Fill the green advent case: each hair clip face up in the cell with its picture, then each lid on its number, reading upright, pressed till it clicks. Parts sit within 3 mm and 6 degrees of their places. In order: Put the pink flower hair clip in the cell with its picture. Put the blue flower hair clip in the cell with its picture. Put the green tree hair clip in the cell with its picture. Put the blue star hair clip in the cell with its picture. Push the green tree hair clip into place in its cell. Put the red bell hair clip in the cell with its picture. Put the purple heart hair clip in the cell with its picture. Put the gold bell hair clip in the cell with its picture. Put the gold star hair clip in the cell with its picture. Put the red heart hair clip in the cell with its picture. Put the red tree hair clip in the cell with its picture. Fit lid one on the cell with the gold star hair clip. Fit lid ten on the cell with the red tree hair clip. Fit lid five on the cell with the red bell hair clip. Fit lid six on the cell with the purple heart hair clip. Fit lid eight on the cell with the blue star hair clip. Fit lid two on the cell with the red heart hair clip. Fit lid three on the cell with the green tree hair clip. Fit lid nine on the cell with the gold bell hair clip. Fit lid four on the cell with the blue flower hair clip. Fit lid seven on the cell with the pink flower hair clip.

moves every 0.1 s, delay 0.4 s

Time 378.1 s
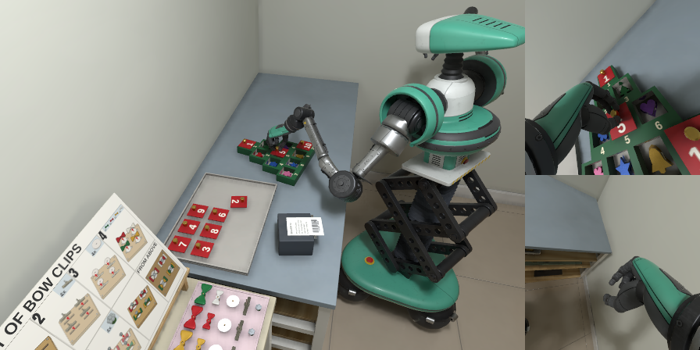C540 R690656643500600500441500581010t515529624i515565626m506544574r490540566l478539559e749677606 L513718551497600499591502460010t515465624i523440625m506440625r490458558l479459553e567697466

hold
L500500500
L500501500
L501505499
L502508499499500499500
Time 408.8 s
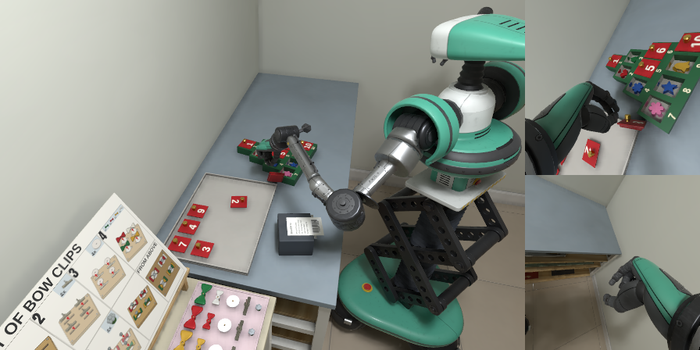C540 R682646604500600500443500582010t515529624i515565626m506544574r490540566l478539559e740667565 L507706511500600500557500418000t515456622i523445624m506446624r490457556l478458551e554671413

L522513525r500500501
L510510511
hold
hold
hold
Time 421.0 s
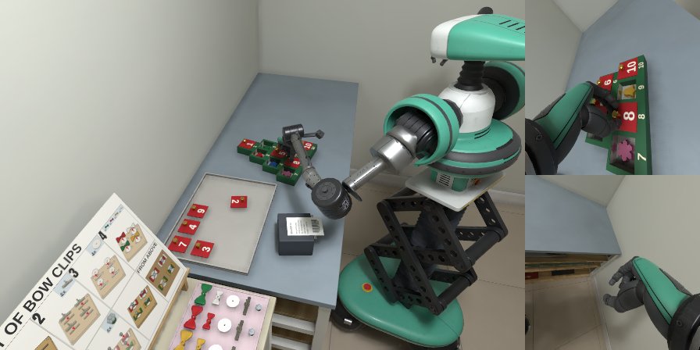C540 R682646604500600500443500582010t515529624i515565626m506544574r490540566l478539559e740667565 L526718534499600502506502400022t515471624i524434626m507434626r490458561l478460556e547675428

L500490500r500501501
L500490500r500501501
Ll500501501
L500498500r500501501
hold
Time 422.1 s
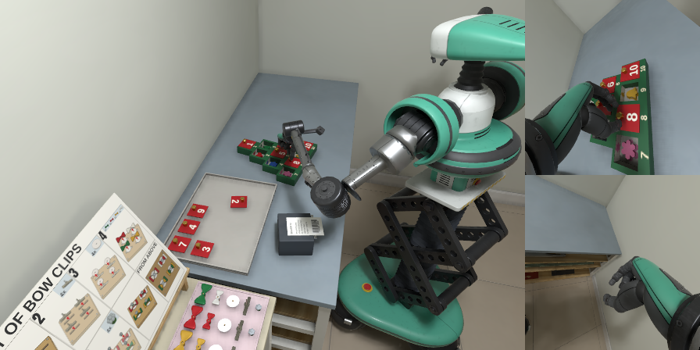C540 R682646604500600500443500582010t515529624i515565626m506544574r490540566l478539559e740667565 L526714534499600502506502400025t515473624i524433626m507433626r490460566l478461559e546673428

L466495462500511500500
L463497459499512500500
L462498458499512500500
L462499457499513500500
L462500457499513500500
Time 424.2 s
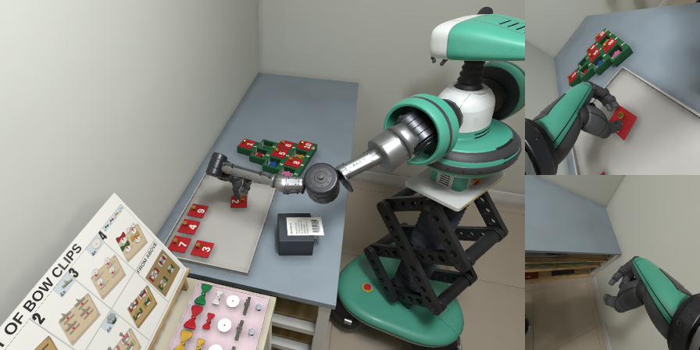C540 R682646604500600500443500582010t515529624i515565626m506544574r490540566l478539559e740667565 L478717480499600500450500413025t515473624i524433626m507433626r490460566l478461559e539663431

L501510500
L500506500
hold
L500500500
hold
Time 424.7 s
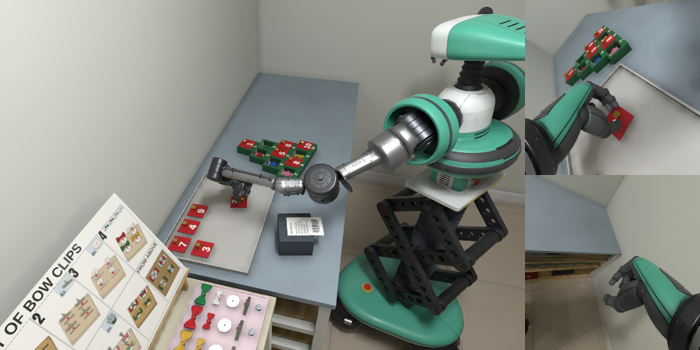C540 R682646604500600500443500582010t515529624i515565626m506544574r490540566l478539559e740667565 L478722480500600500451500413025t515473624i524433626m507433626r490460566l478461559e540665433

Lt500495500i500506500m500506500
hold
Lt500495500i500506500m500506500
Lt500495500i500505500m500505500
Lt500498500i500502500m500501500
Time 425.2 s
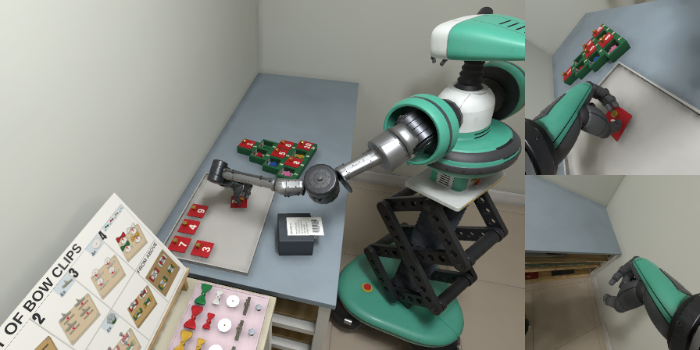C540 R682646604500600500443500582010t515529624i515565626m506544574r490540566l478539559e740667565 L478724480500600500451500413025t515473624i524433626m507433626r490460566l478461559e540666433

Lt500496499i499503499m499503499
Lt501492497i499505498m499504497r500500497l501499498
Lt501489496i499506498m499506497
Lr500500497l501499497
Li499506498r500500497
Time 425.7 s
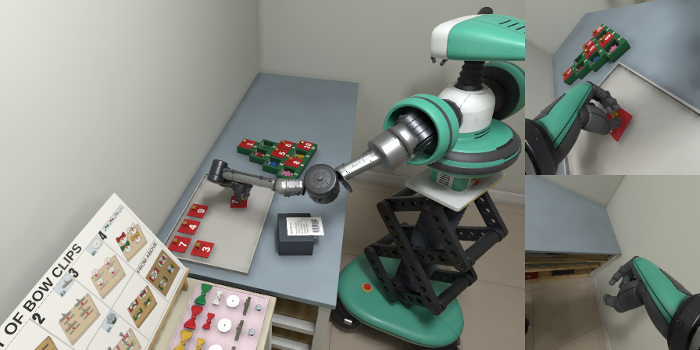C540 R682646604500600500443500582010t515529624i515565626m506544574r490540566l478539559e740667565 L478724480500600500451500413011t515467625i524441626m507440626r490460566l478461559e540666433

Ll500500498
Lr500500497l500500498
Ll500500498
L500499500r500499497l500499498
L500497500
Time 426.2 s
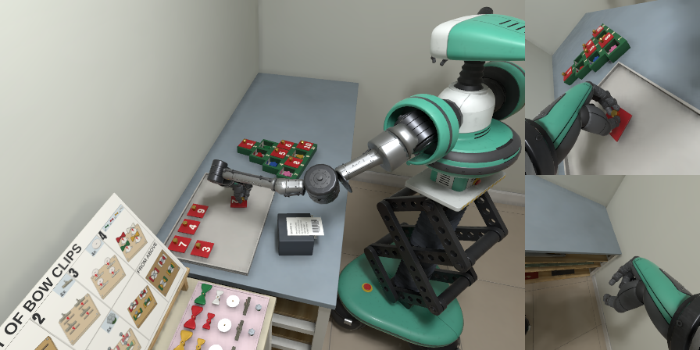C540 R682646604500600500443500582010t515529624i515565626m506544574r490540566l478539559e740667565 L478724480500600500451500413008t515465624i524442625m506442625r490460562l479460556e540666433

L500491500r500499498l500499498
L500483499
L500478500500499500500
L501477501500496500500i499507498m500504499r500499499l500499499
L501479503500491500500
L502482506500486500500
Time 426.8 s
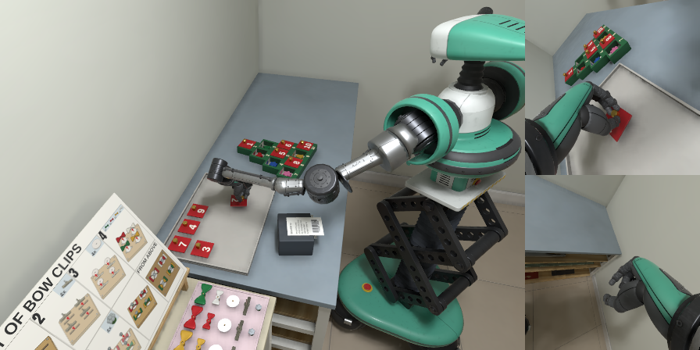C540 R682646604500600500443500582010t515529624i515565626m506544574r490540566l478539559e740667565 L478722480500600500451500413008t515465624i524442625m506442625r490459557l478459552e540665433

L503486511500482499500t500491497r499499499
L504489515500480499500e505492482
L503490518501480500500
L503492519501481500500
L504494519500480500500
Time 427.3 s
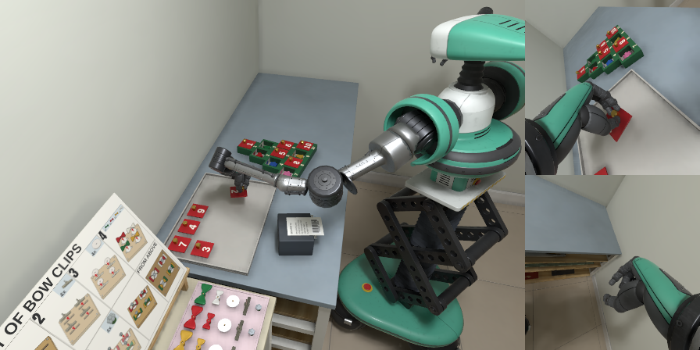C540 R682646604500600500443500582010t515529624i515565626m506544574r490540566l478539559e740667565 L479711482500600500465499406008t515465624i524442625m506442625r490458556l478458551e541662426

L504496519500480500500
L504497519500480500500
L504497520501480500500
L504497520501480501500
L504498519500481501500
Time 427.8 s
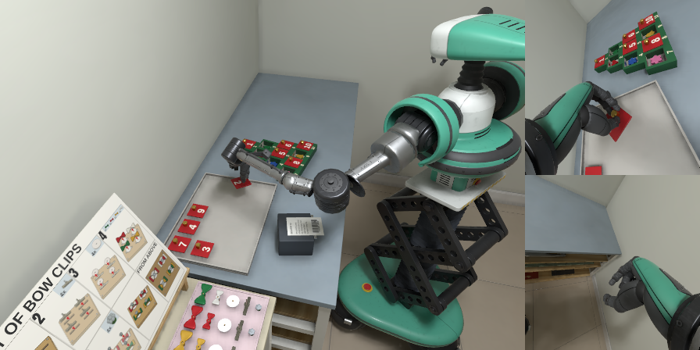C540 R682646604500600500443500582010t515529624i515565626m506544574r490540566l478539559e740667565 L481707491500600499500499400008t514465624i524443625m506442625r489457556l478458551e543659418

L504498520500481500500
L504498520500480500500
L504499520500480500500
L504499520500480500500
L504499520500480500500
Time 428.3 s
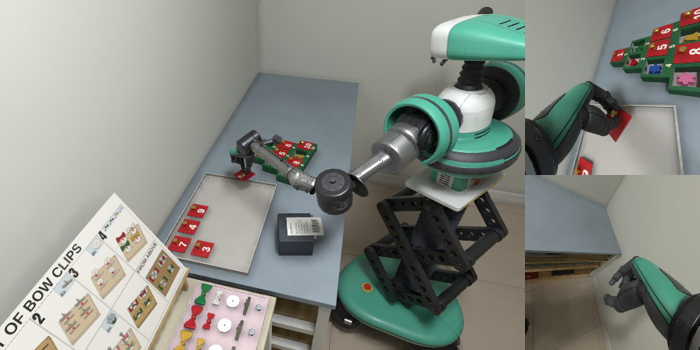C540 R682646604500600500443500582010t515529624i515565626m506544574r490540566l478539559e740667565 L482706502500600499535500406008t514465624i524443625m506442625r489457556l478458551e544657416

L504500520501480500500
L504500520501480500500
L504500520500480500500
L504499520500480501500
L504499521500480501500
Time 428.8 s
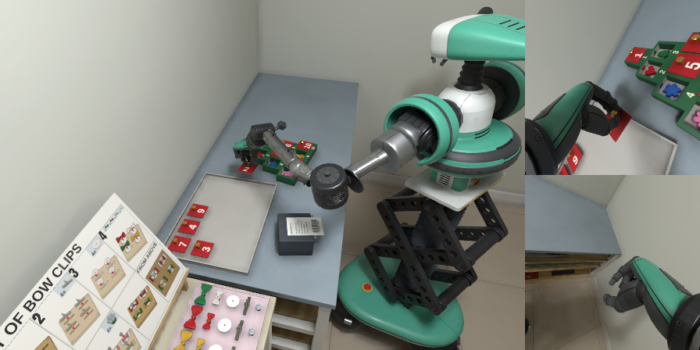C540 R682646604500600500443500582010t515529624i515565626m506544574r490540566l478539559e740667565 L484706512500600499566499425008t514465624i524443625m506442625r489457556l478458551e542655419

L504499520500480500500
L503500520499481500500t502491497i498506497
L504500520499481500500
L504500520500480501500
L504500520500480501500
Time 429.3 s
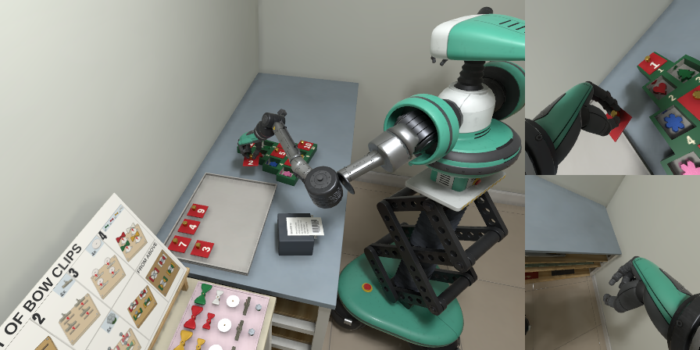C540 R682646604500600500443500582010t515529624i515565626m506544574r490540566l478539559e740667565 L486706524500600501590500456008t514465623i524443625m506442625r489457556l478458551e541668434

L504500520500481500500
L504500520500481500500
L504501520499480500500
L504502520499480501500
L504502520500481501500
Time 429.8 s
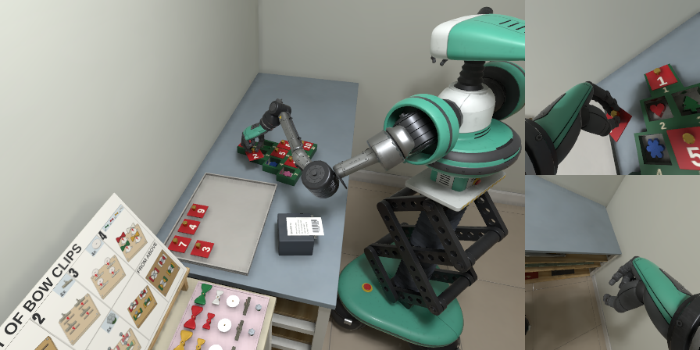C540 R682646604500600500443500582010t515529624i515565626m506544574r490540566l478539559e740667565 L488706533500600500599500487008t514465623i524443625m506442625r489457556l478458551e542674448

L504502520500481500500
L503502519500480500500
L503504519500480500500
L503506518500481501500
L503509514500484501500
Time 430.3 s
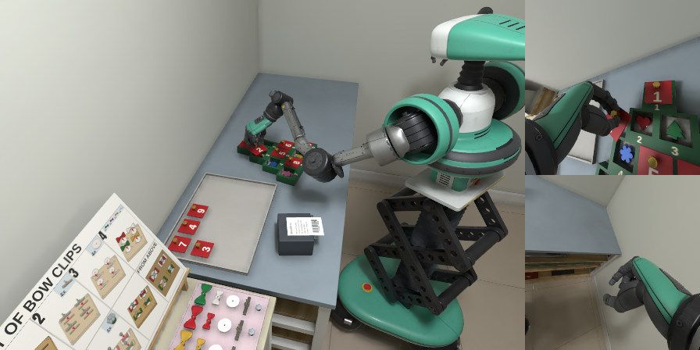C540 R682646604500600500443500582010t515529624i515565626m506544574r490540566l478539559e740667565 L490707543500600500598500522008t515465623i524443625m506442625r489457556l478458551e544676468

L502513509500489500500
L501516504500493500500
L500514501
L500510499
hold
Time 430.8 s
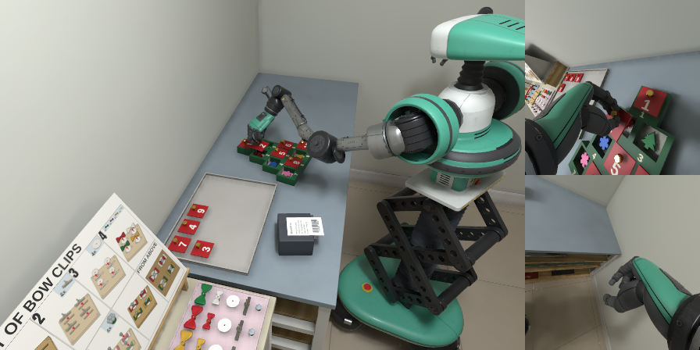C540 R682647604500600500443500582010t515529624i515565626m506544574r490540566l478539559e740667565 L492710552500600500585500552008t515465623i524443625m506442625r489457556l478458551e550672487

hold
hold
L500502500t501493499i499505499
L499505499t501494499i499504499m501503499
L499506499499499500500t501495499m501502499l501501500
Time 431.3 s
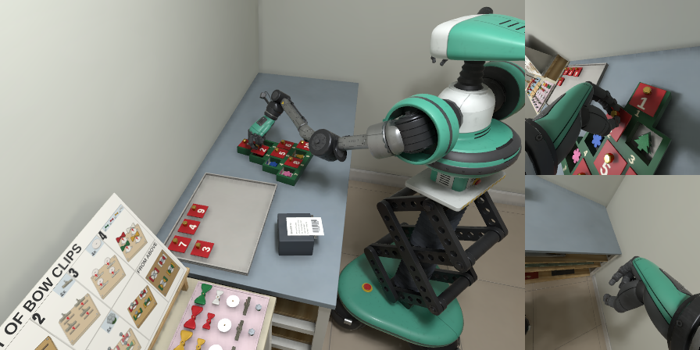C540 R682646604500600500443500582010t515529624i515565626m506544574r490540566l478539559e740667565 L492716552500600500583500556008t515465623i524443625m506442625r489457556l478458551e552672490

L499505499i499503499r500500501l501501501
L500504499t500496499m500501499r500500502
L500503499
Lr500501502l501501501
L500501500i500503499l501501501
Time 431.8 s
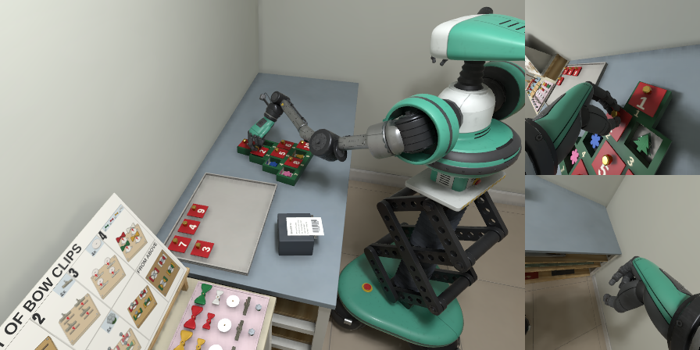C540 R682646604500600500443500582010t515529624i515565626m506544574r490540566l478539559e740667565 L492718552500600499583501556009t515466624i524442625m507442625r489457556l478458551e552673490

L500501500l500501502
Lr500500501
L500501500
L500502500
L501505499500500499500i499502499r500500501
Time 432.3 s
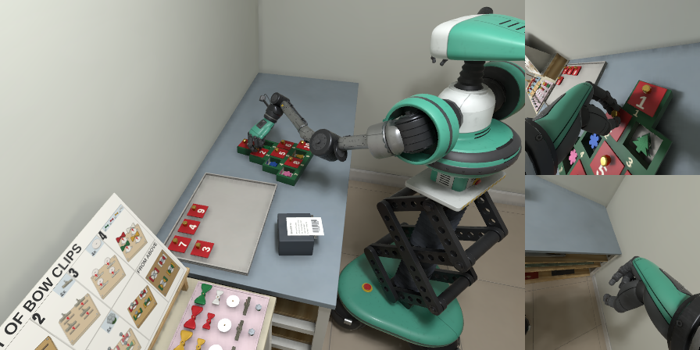C540 R682646604500600500443500582010t515529624i515565626m506544574r490540566l478539559e740667565 L492719552500600499582501557009t514466624i524442625m507442625r490459559l479460553e553673491

L501508499m500501500
L502512498499500499500
L502514497t501497499
L502515497
hold
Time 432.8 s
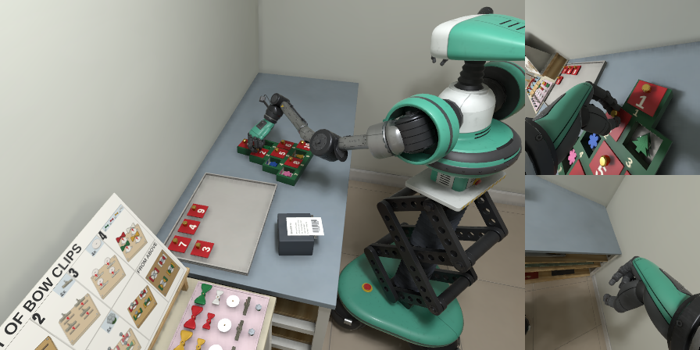C540 R682646604500600500443500582010t515529624i515565626m506544574r490540566l478539559e740667565 L492720552500600499582500557009t514466624i524442625m507442625r490459560l478460554e553673491

hold
L502513498
L500507499
L499500500499500499500
L499496500e496497498
L500493500
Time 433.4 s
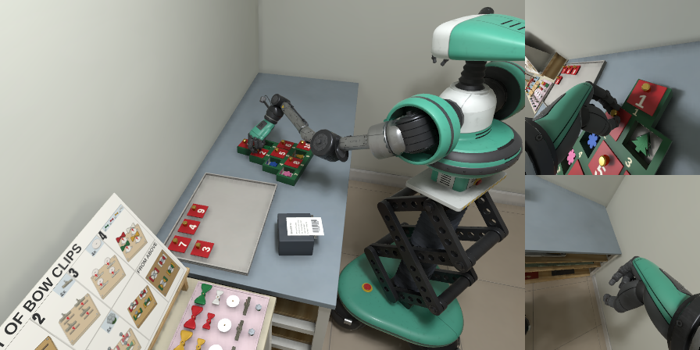C540 R682647604500600500443500582010t515529624i515565626m506544574r490540566l478539559e740667565 L492720552499600500583501556009t515465623i524441625m507441625r490459560l478460554e553673491

Li500502500m500502499
Lt501495499
hold
Lt500496499
Lt500497499
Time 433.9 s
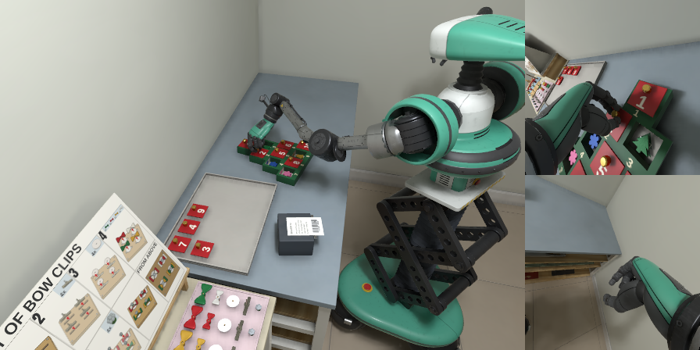C540 R681646604500600500443500582010t515529624i515565626m506544574r490540566l478539559e740667565 L491719552500600499583500556010t515466624i524442625m507441625r490459560l478460554e552673490

Lt500499500i500501500m500501500
Lt500501500i500499500m500499500
Lt500501500i500498500m500498500
Lt500502500i500498500m500498500
Lt500503500i500497500m500497500
L500500500t500505500i500493500m500494500r500500501l500500501
Li500494500r500501503l501501502
Lr500502503l501501503
Li499499500r500501503l501501503
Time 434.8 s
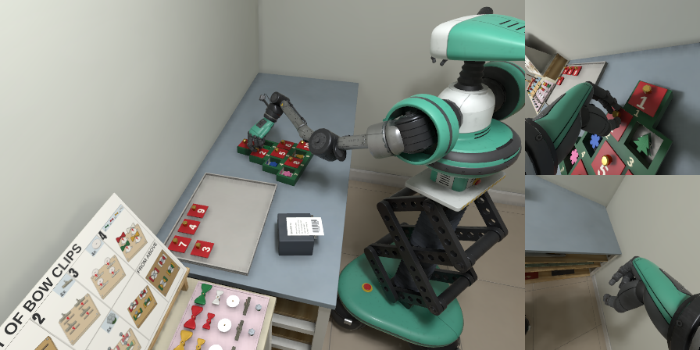C540 R682646604500600500443500582010t515529624i515565626m506544574r490540566l478539559e740667565 L492718552500600499583500556013t515467624i524440626m507439626r490459560l478460554e552672490

L500499500r500500502
L500497500r500500502l500500502
L500495500r500500502
L500491500
L500489500
